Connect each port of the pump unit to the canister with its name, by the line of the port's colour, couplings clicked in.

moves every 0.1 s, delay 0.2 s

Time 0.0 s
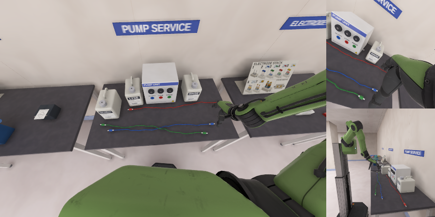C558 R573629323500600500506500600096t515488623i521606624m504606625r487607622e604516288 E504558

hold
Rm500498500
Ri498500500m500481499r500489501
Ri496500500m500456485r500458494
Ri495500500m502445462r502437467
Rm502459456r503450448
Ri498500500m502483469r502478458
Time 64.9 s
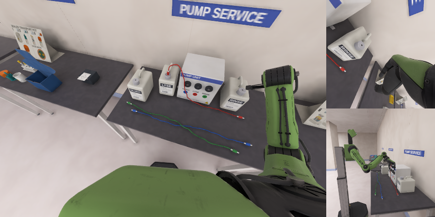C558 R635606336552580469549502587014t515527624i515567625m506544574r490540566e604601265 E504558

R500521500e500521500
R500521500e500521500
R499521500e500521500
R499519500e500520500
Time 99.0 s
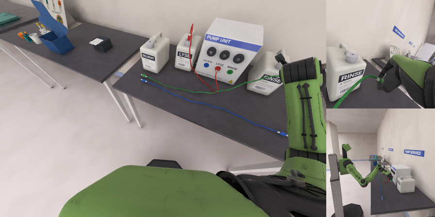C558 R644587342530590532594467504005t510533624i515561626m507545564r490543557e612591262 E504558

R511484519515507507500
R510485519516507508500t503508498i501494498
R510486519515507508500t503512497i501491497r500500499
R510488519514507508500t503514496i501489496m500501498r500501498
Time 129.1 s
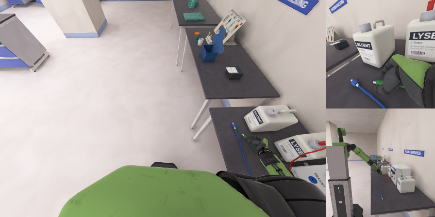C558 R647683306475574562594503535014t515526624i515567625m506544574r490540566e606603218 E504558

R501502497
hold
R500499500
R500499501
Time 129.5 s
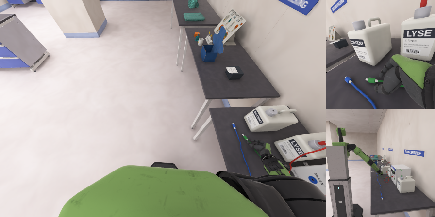C558 R648684303474574562593503536014t515526624i515567625m506544574r490540566e606603218 E504558

R500500507501501499500
R500502513502502499500
R500505515502502498500
R500507514501502498500
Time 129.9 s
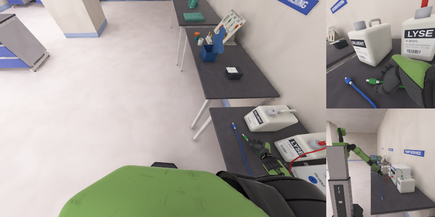C558 R649684306475573563594502535014t515526624i515567625m506544574r490540566e605604220 E504558

R500509509
R500510505501501499500
R499509503
R499506503
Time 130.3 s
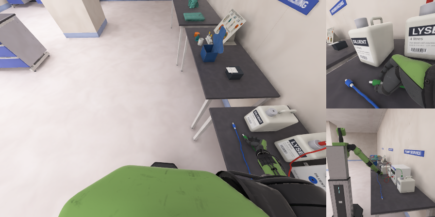C558 R649688310478573565594499533014t515526624i515567625m506544574r490540566e601609225 E504558

R499504501
hold
Rt498500500i500499500
R500502501499500500500
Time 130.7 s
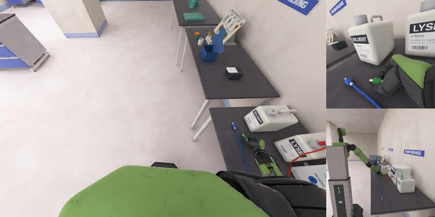C558 R648690310478572565594498533013t517527624i515567626m506544574r490540566e600611226 E504558

Rt497499500i499499500
hold
R500502500500500500500t498503500i500495500
Ri500494500
Rt499504500
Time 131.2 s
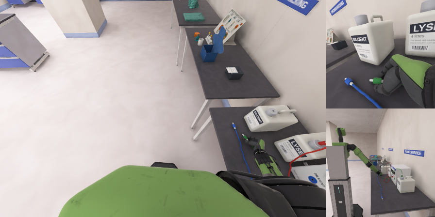C558 R648689311479573565594498533013t516528624i515566626m506544574r490540566e600611226 E504558

Rt498504500i500495500
Rt498504500
R500502500t498500500
Rt500515495i503484494m500500498r500500499
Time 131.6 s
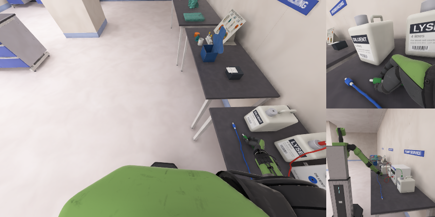C558 R649689311479573565594498533007t517530625i515561626m506544574r490540566e600611226 E504558

Rt501528489i505472487m500500497r500500497
Rt502530487i506472486m500500497
Rm500500497r500500497
Rt501528488i505473487m500500497r500500497
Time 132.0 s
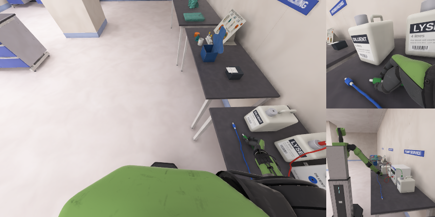C558 R648690310479573565594498533004t517532624i516558625m506544572r490540564e600611226 E504558

Rt501528489i505474488m500500497r500500497
Rt501526490i505475489m500500497r500500497
R501500499t500523491i504478490m500500497r500501497
R501496499t500521493i504480492m500500497
R501490500499500500500t500519494i503482493m500500497r500501498
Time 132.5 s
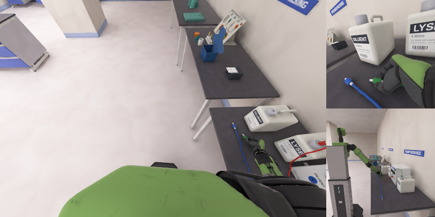C558 R648690310479573565594498533005t517532624i516558625m506544567r490540559e600611226 E504558

R500482501499500501500t501513496i500488495m500500497r500501498
R498478501499500502500t502507498i497493497
R491477505497502502500t503508498i500493498m500501499r500501499
R485477509496505503500t503512497i501489497
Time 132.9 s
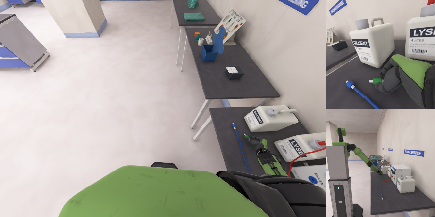C558 R648683311478573564594500533005t515531624i516559625m506544564r490542556e604606222 E504558

R483477511495509502500t502514496i502487496
R484478510495512501500t502517495i503483494
R490477508494514499500t502518494i503482493
R497477505494515497500t502520493i503480492r499501500
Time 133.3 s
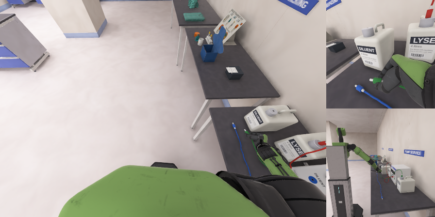C558 R642673315483577561598505520005t517532624i516559626m506545563r490542556e609600218 E504558

R502476503495515496500i504479492m500500499
R504476499495515495500t502522492i504478491
R503473494495516495500t502521492i503479491
R500471490495516495500t503520493i500479491
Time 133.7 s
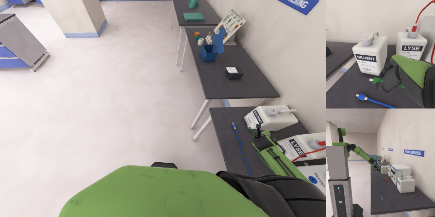C558 R643663316502582557600500497005t516532624i520559626m506545563r489543556e611597220 E504558

R495469486496516495500i502480492
R491467483496516494500
R491467482497515494500t502519494i503482493
R492469482497514494500t502518494i503483494
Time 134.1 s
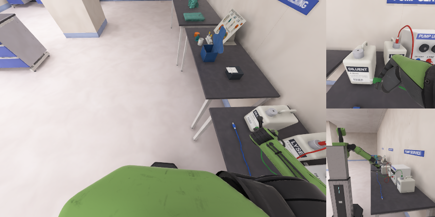C558 R642649310521585549596491473005t517532624i516559626m506545562r489543556e614593222 E504558

R494472484498513495500
R496475487498512495500t502517495i503484494
R498479489498510496500t501516495
R499483491499508497500
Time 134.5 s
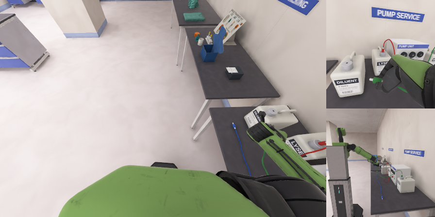C558 R640637302537584541588483456005t517532624i516559626m506545562r489543556e616591223 E504558

R500491494499505498500t501515495i502485495
R500497498t501513496i502487496
Rt501508498i501492498
Rt500507498i500493498m500500501
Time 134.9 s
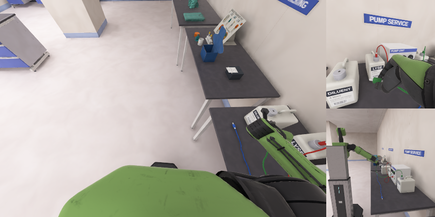C558 R640632300543583536584479449005t517532624i516559626m506545562r489543556e616591225 E504558

Rm500499502r501499501
Rt500506499m500499503r501499502
Ri501493498 B500500497
Rm500500502r500499502 B500500489
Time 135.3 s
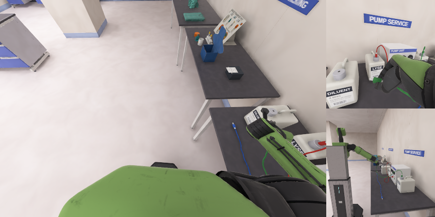C558 R640632300543583536584479449006t517531624i515560626m506544564r490543557e616591225 E504558

Rt500507498i501494498 B500500478
R500500499t500506498m500500502 B500500466
R500500498i501495498r500500501 B500500456
Ri501494498 B500500447
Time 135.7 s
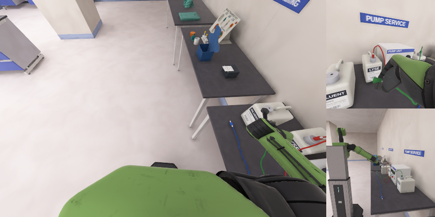C558 R640632299543583536584479449006t517531625i516560626m506544566r490542559e616591224 E504558

Rt500509498i501491498 B500500439
Rt501512497i502488497m500500498r500501498 B500500432
Rt501513496i502487496m500500497 B500500427
R501500499t500512497i502488496r500501497 B500500423
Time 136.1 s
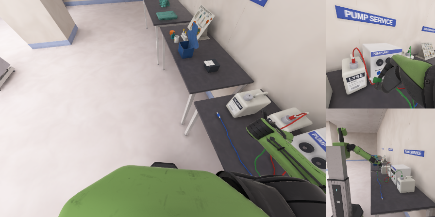C558 R640632299543583536583479449005t517532625i516560626m506544567r490542559e616590224 E504558

Rt500510497i501490496m500501498 B500500422
Rt500508498i501491497 B500500422
R499499500t500508498i501493498 B500500423
Ri501492498r500500501 B500500426
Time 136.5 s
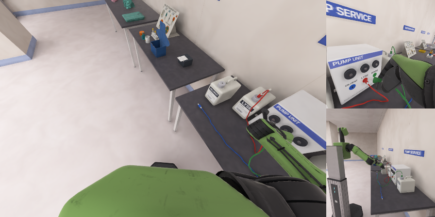C558 R640633299543583536583479449006t517531625i516559626m507545564r490543556e616590224 E504558

R499499500500501500500t500509498 B500500430
Rm500500501 B500500436
B500500444
Rt499507498i501493498 B500500453
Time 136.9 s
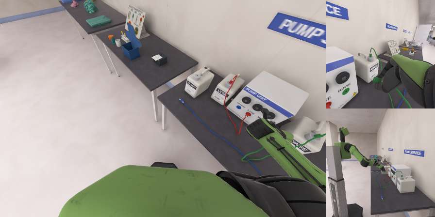C558 R640632299543583536583479448006t517532625i515560626m507545564r490543557e616591225 E504558

Rt499506498m500499501r500499501 B500500463
Rt499505498i501494498m500499502r500499502 B500500473
R500500501500499500500m500499503 B500500484
R499499502t500507498i501494498
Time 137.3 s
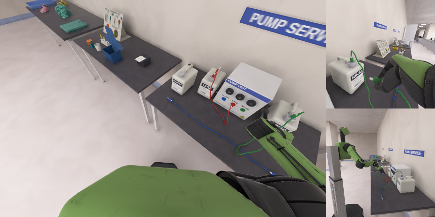C558 R640632299543583536583479448006t517531625i516560626m507544565r490542558e616591225 E504558

Rt500510497i501491497m500500501
Rt501513496i502488496m500501498r500500499
R500500500t500514496i502487496m500500497r500501498
Rm500500497
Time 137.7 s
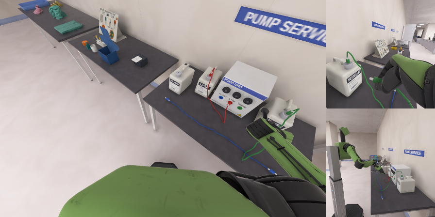C558 R640632300543583536584479449005t517532624i516559626m507544567r490542559e616591224 E504558

Rm500501498r500501498
Rm500501498
Rt501512497
hold
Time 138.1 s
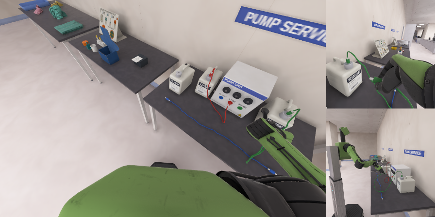C558 R640632300543583536584479449005t517532624i516559626m507545563r490543556e616591225 E504558

Rt501511497i502489496
Rt500511497i502490497
hold
Rt500510497
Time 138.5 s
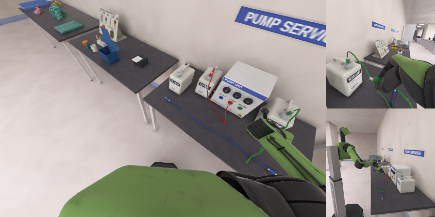C558 R640632300543583536584479449006t517531624i516559626m507545563r490543556e616591225 E504558

Ri501490497
R499500505501501501500
R499500515503503504500t500509498i501491497
R498502525504504507500
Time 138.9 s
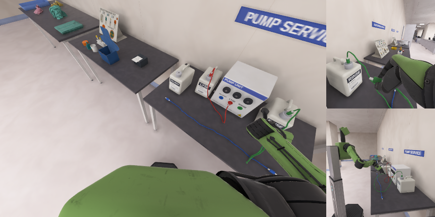C558 R639632300542583537583480449006t517532624i516560626m507545563r490543556e616591225 E504558

R496503533505504509500t500510497i502490497
R495505539507504511500t500512496i502489496
R495509543508505512500t500514496i502487496
R494515545508505513500t501515495i502485495
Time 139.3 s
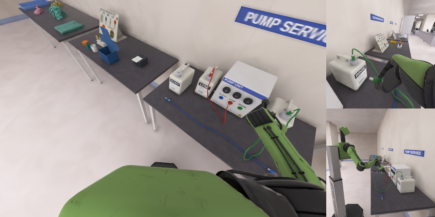C558 R638634314534585541581495442006t517532624i516559626m507545563r490543556e608603237 E504558

R494521544507505513500t501520494i503481493
R495528541507504512500t502521493i504479492
R496534537506503511500t502520493i504480492
R497537531505502509500t501518494i502482493
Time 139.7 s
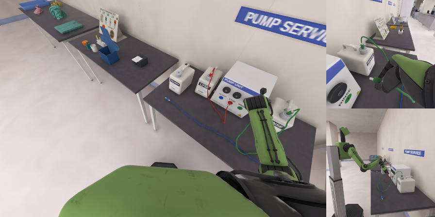C558 R635643333520586548576517437005t517532624i516559626m507545563r490543556e597612254 E504558

R499539525505502508500t501516495i500483494
R501537519504501506500t502514495i501485494
R502533515503500504500t502513496i503486495
R503527510502500503500t502512496i502487495
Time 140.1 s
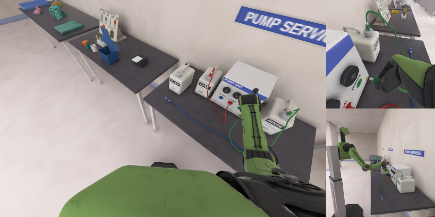C558 R634659345511585552571530436005t516532624i516559626m507545563r490543556e590614265 E504558

R503522507502500502500t501515495i501486495
R502515504501500501500t502517494i502484494
Rt502520493i503481493
R500501500500500500500t502518494i503482494
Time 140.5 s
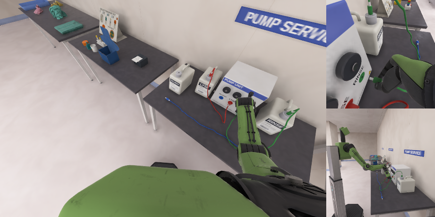C558 R635669349507584555570535437005t517532624i516559626m507545563r490543556e587613270 E504558

Rt501512496i502488496r500500499
Rt501510498i502490497
Rt500509498i501491497
hold
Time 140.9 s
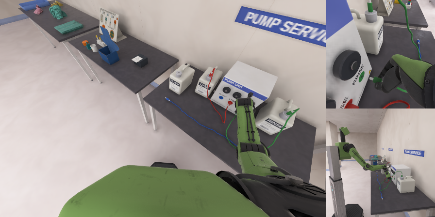C558 R635669349507584555570535438005t517532624i516559626m507545563r490543555e587613270 E504558

Rt501509498i501492498m500500501r500500501
R501499502t501508498i501493498
R502499505500500501500m500500502r500499502
R503500507t501506498i501493498r500499502
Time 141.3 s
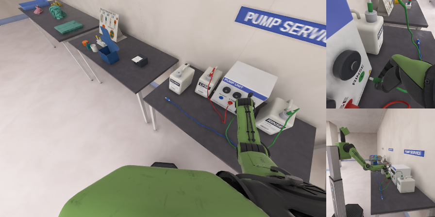C558 R635669350507584555570535438006t517532625i515560626m507545563r490543556e587613270 E504558

R504500507i501494498m500499503r500499502
R504499506t500505498r500499502
R503500504501500500500t500507498i501493498
R503500504t500509498i501491498
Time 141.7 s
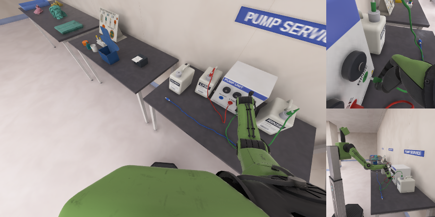C558 R637669352506584555569536438006t517531624i516560626m507544566r490542558e587611274 E504558

R503500503t501512497i502488497m500501498r500501499
R502499503t501513497i502487496r500501498
R502500502500500500500t501511497i502489496m500501498r500501498
R502500502t501509498i501491497m500500498r500501498
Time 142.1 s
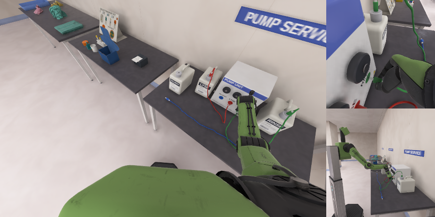C558 R638669354506583555569537438005t517532624i516559626m507545565r490542558e587610276 E504558

R502499502t501508498i501493498m500500499
R502500502t501507498i501493498m500500501r500500501
R502500502500500500500i501494498
R501500502t501506498m499499502r500499502
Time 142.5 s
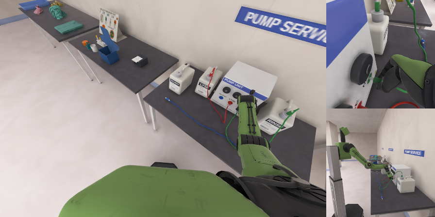C558 R639669355505583556569537438006t517531625i515560626m507545564r490543556e587609277 E504558

R501500502m499499502
R501500501500500500500t501508498i501492498
R501500501t502511497i502489497m500500499
Rt502515496i502485495m500501498r500500499
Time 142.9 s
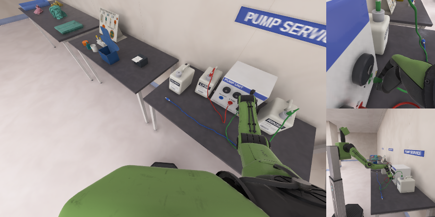C558 R639669355505583556569537438006t516531624i516560626m506544566r490542558e587608278 E504558

Rt503517495i503483494r500501498
Rt503519494i503482493m500501498
R502500501i503481493
R503500502t503518494r500500499
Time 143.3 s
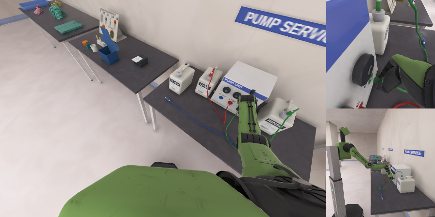C558 R639669355505583556569537438005t516532624i516559626m506545564r490543557e587608278 E504558

R504500503t503517495i503483494
R504500504500500500500t504516495i503484494
R504499504t505515496i503485495
R504499504501500500500t505514496i502486495
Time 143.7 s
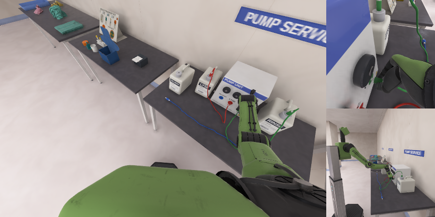C558 R640670356504583555569537438005t514532624i516559626m506545563r490543556e588607280 E504558

Rt506513496
R503499504i502487495
Rt507512497i502488496
Rt507513496i502487496
Rt508518494i503482493
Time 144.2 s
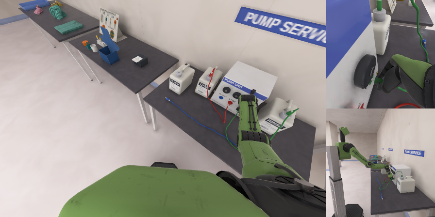C558 R640670356504583555569538438005t514532624i516560626m506545563r490543556e588607281 E504558

R502498503503501499500t508519494i503481493
R501498501507502497500t508518494
R501498501510503496500
R502499501511503497500
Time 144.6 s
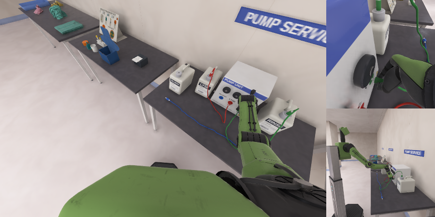C558 R640670356507581559569539439005t515533624i515560626m506545563r490543556e588609278 E504558

R502498502509502498500
R503497502
R504496503
R502498503
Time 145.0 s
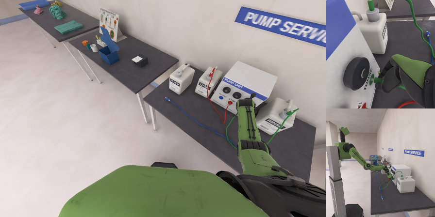C558 R640669356511573567568544442004t517533624i516559626m506545563r490543556e588612272 E504558

R501499503501500500500
R501500504
R502501503t504517494i503483493
R503502503
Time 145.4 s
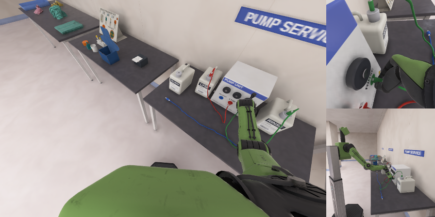C558 R640669357511573567568544442005t518533624i516559626m506545563r490543556e588612273 E504558

R504501502
R505500500t504521492i504480492
R505499501t505526490i505475489
R504498502t505528489i505473488
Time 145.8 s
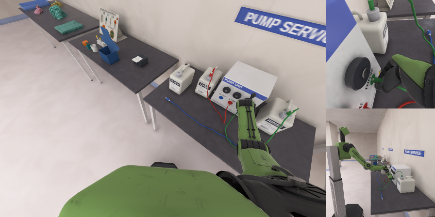C558 R641670357511573568568544442005t517532624i516559625m506545563r490543556e588612273 E504558

R503498502i504472488
Ri505473489
Rt506525490i505475489
Rt505521492i504479491
Rt505515495i503484494
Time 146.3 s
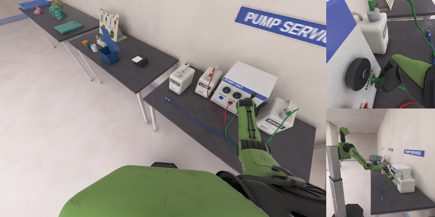C558 R641669357511573567568544442004t517533624i516559626m506545563r490543556e588612273 E504558

R502499502t502508498i501492498
R502500502t499500500i499500500
Rt500499500i499501500
Rt500498500i499502500
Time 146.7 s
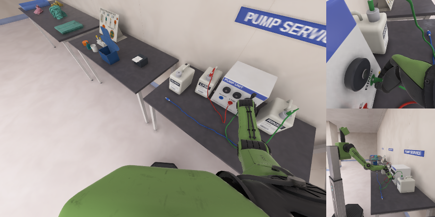C558 R641669357511573568568544442006t517532624i516560626m506545563r490543556e588612273 E504558

Rt501497500i499503500
Rt500495500i499506499m500499503r500499503
R495501496i500504499r500498506
R489502490t499499500m500499507r500497507
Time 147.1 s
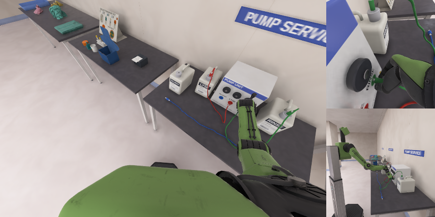C558 R641669357511573568568544442010t516529624i515563626m506545563r490543556e588611273 E504558

R489502489t499501500m500500505r500499506
R493501492i500499500m500500503r500500504
R497500497500500500500m500500502
Rm500500502
